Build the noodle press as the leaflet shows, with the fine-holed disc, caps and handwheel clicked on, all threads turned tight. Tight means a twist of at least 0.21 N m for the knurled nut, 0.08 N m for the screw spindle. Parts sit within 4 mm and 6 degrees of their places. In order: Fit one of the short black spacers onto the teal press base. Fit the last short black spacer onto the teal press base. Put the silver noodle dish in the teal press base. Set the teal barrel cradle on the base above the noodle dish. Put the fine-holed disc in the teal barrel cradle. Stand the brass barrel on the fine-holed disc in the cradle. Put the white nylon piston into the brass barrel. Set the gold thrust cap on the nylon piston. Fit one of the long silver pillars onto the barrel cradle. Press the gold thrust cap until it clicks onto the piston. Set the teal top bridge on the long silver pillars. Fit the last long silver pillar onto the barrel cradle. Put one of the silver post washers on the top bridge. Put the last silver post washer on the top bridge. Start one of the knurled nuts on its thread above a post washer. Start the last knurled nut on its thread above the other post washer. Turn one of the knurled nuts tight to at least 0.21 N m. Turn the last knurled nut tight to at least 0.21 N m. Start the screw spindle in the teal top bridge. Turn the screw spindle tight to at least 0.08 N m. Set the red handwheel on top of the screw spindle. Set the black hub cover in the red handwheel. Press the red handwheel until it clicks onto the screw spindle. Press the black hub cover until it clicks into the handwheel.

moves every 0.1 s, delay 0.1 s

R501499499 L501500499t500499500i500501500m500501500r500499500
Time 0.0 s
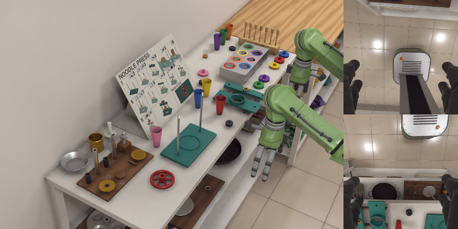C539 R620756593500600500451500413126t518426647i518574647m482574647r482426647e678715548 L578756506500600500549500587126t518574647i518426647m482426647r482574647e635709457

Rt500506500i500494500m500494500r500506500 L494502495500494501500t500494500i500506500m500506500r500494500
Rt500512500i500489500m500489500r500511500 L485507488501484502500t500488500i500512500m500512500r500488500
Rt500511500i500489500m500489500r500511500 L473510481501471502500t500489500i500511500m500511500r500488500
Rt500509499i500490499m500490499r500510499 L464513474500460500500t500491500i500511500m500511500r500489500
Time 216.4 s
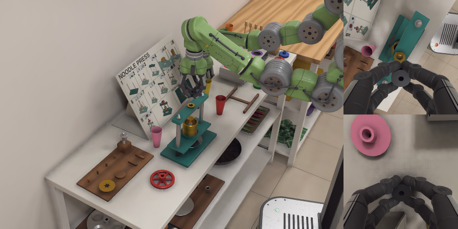C539 R538805692500600500585500447001t519493646i518511645m482511646r482491646e605724656 L520740579500600500599500489000t519507646i518492647m482489646r482511646e587706552

R501481498 L491498477500482500500
R501466497e500498499 L485499465500473499500e490492486
R501453495500499500500e500499499 L483502458500468499500e489491484
R502443490500497500500e499498499 L484510460500470499500e489501485
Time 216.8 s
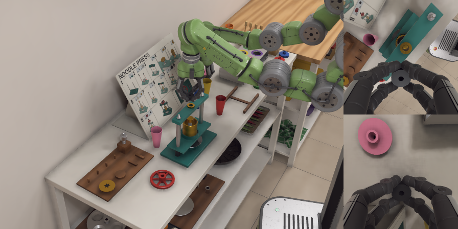C539 R538797692500600500585500447001t519493646i518511645m482511646r482491646e606724656 L516740572501600500599499511000t519507646i518492647m482489646r482511647e585704549

R504440483500494500500 L488517469500477500500
R505443472500489500500 L493517482499487500500
R506449463500485499500 L498512493
R506460452500479499500 L501506498
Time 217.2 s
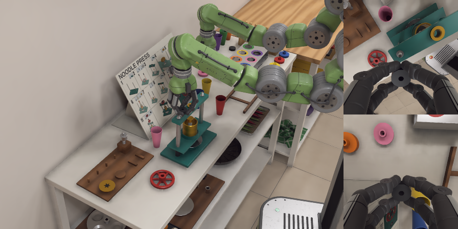C539 R539774685499600501589502455001t519493646i518511645m482511646r482491646e609723652 L510746559502600500590498544000t519507646i518492647m482489646r482511647e581707544

R505469444500473499500 L502502499500500501500
R502475440500465499500
R497475440500460499500
R492473440500456499500 L501499500
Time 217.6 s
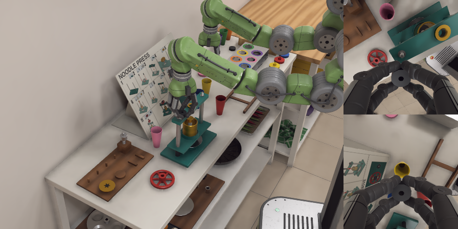C539 R541760664498600502600502491001t519493646i518511645m482511646r482491646e612720642 L510748558502600499590499545000t519507646i518492647m482489646r482511647e582708544

R489471442499456499500
R490472441499461499500
R494476439499468499500
R498481437499474500500
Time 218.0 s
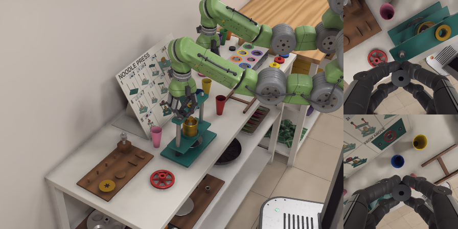C539 R536749640499600501587501549001t519493646i518511645m482511646r482491646e609714633 L510748559502600499590499544000t519507646i518492647m482489646r482511647e581708544

R501485437499479500500
R503490437499482500500
R503495439499484500500e497489476 Le498501500
R503503449499488500500e497496479
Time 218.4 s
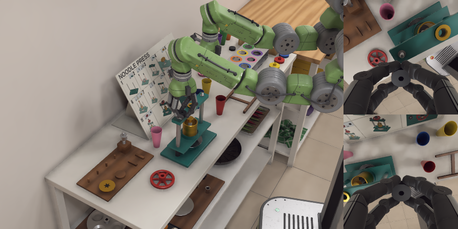C539 R536742613499600501566500575001t519493646i518511645m482511646r482491646e608708622 L510748558502600499590499544000t519507646i518492647m482489646r482511647e582708544

R503508461499492500500
R503514478499496500500
R502512491499498500500
R502508499
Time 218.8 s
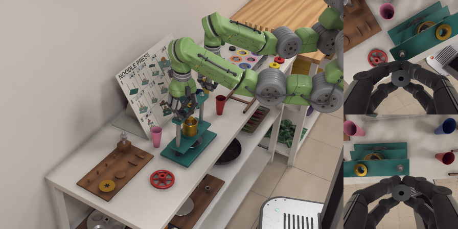C539 R536745596499600500556500583001t519493646i518511645m482511646r482491646e607709615 L510748558502600500590499544000t519507646i518492647m482489646r482511647e581709544

hold
hold
hold
hold
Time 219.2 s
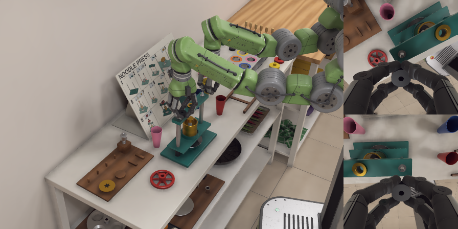C539 R536748596499600500555501583001t519493646i518511645m482511646r482491646e608710615 L510748558502600499590499544000t519507646i518492647m482489646r482511647e581709544

hold
R501499502
R501500502 L502499502
hold
hold
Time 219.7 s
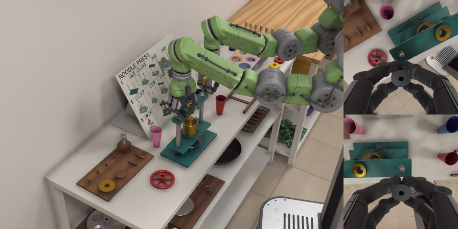C539 R536748596499600500555501583001t519493646i518511645m482511646r482491646e607710615 L510748559502600500590499544000t519507646i518492647m482489646r482511647e581709544

hold
R494501506 L497501508
R487503511 L494503516
R486506511 L493505517
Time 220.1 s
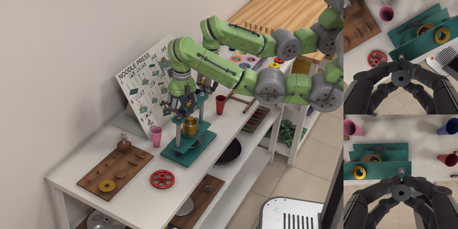C539 R535748597499600500555501583001t519493646i518511645m482511646r482491646e607711616 L509748561502600500590499544000t519507646i518492647m482489646r482511647e581709544

R491507508500501500500 L496506512500501500500
R497505504500504500500 L499505505500504500500
R501502501500507500500 L502503501500507500500
R503502500500509500500 L503502500500509500500
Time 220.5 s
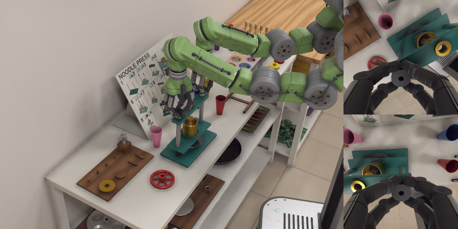C539 R530751600500600499558500581001t519493646i518511645m482511646r482491646e603711617 L507751565502600499591498541000t519507646i518492647m482489646r482511646e578710547

R502503500500510500500 L503502500500510500500
R501503500500510500500 L501503500500510501500
R501503501500509500500 L501503500500509501500
R501503501 L501504501500505500500
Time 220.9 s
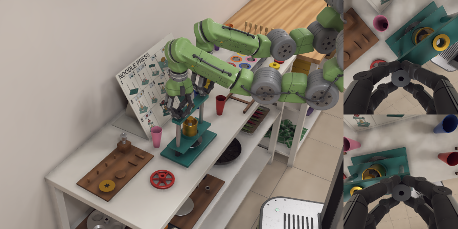C539 R531752600500600500569500572001t519493646i518511645m482511646r482491646e603711617 L507752565502600499596499528000t519507646i518492647m482489646r482511647e579710547

R501503500500502501500 L501503500500502500500e498498500
Le498498500
R501500500500504500500 L501501500500504500500
R501500500500523500500 L501501500500523500500
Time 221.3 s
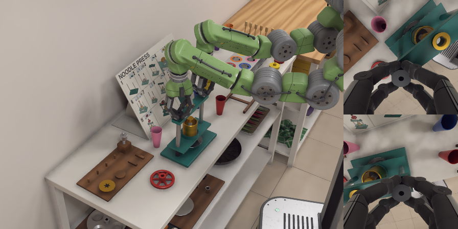C539 R531753600500600500572501570000t520494645i518510645m482511646r482491646e604712617 L507753565502600499597499524000t519508646i518492647m482490646r482511647e579710547

R501500501500544500500 L502500501500544500500
R501500501500556500500 L502501501500555500500
R501500501500558500500 L502501501500557500500
R502500501500558500500 L502501500500558500500
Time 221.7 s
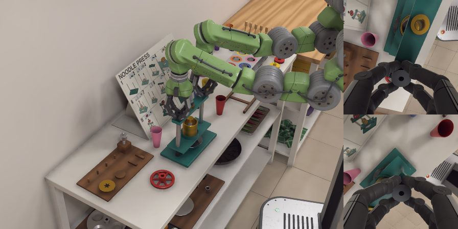C539 R531754600500600500599500514000t520494645i518510645m482511646r482491646e604709617 L508753565501600498593499464000t519508646i518492647m482490646r482511647e580709547

R502500500500558500500 L502501500500558500500
R502500500500558500500 L502501500500558500500
R502500500500558500500 L502501500500557500500
R502500500500558500500 L502501500500558500500
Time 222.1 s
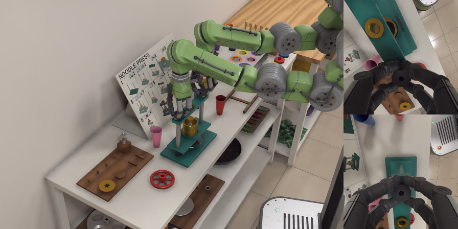C539 R531754600499600500577500436000t520494645i518510645m482511645r482491646e606705617 L508753565499600498536499407000t519508646i518492647m482490646r482511647e582706547

R502500500500558500500 L502501500500558500500
R502500500500558500500 L502501499500558500500
R502500500500558500500e498499500 L502501499500557500500
R501500500499558500500 L502501499500557500500
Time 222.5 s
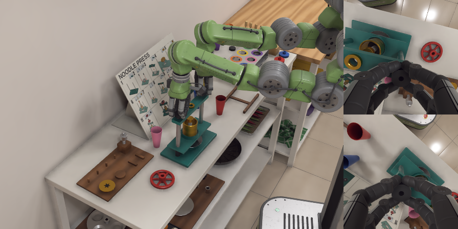C539 R531754600499600500504501400000t520494645i518510645m482511645r482491646e607700617 L508753565498600500455499411000t519508646i518492647m482490646r482511647e583703546

R501500499499558500500e498503500 L502501499500557501500
R501500499499558500500 L501501499500557501500e498497499
R501500499500558500500e497502499 L501501499500558500500
R501500499500558500500e497503499 L501501499500558500500e496499500
